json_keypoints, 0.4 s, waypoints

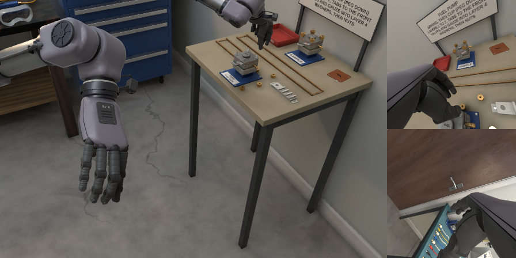R 338 -368 291, -13 -48 -87, 90 -42 10, 96, tips 15 -12 123, 26 105 124, 5 106 125, -16 106 122, -40 102 103. L 306 522 144, 8 -1 -100, 1 -100 1, 25, tips 15 -27 124, 22 -67 126, 5 -67 125, -11 -40 66, -27 -38 60. Base. Camera 700 -662 797, -37 65 -66, 86 52 3
{"right": {"points": [353.9, -310.4, 395.5, 285.9, -344.0, 285.9, 390.8, -392.2, 297.0], "thumb": [15.0, -12.1, 123.1], "index": [25.9, 105.4, 124.4], "middle": [5.0, 106.3, 125.3], "ring": [-16.1, 106.2, 121.7], "little": [-39.7, 102.0, 103.2]}, "left": {"points": [297.4, 523.1, 263.9, 306.6, 500.1, 144.4, 306.3, 544.7, 144.1], "thumb": [15.4, -27.0, 124.4], "index": [22.2, -66.6, 125.5], "middle": [5.0, -66.6, 125.0], "ring": [-11.3, -40.3, 66.4], "little": [-27.1, -37.7, 59.7]}, "base": [0.0, 0.0, 0.000]}

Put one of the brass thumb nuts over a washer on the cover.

{"right": {"points": [354.1, -310.3, 395.6, 286.2, -343.9, 286.0, 391.1, -392.1, 297.1], "thumb": [15.0, -12.0, 123.1]}, "left": {"points": [320.7, 492.4, 235.6, 311.5, 471.4, 115.7, 336.3, 508.5, 115.6], "thumb": [15.4, -26.9, 124.5], "index": [22.2, -66.3, 125.6], "middle": [5.0, -66.2, 125.1], "ring": [-11.3, -40.4, 66.6], "little": [-27.1, -37.7, 60.0]}, "base": [-0.1, -0.2, 0.000]}
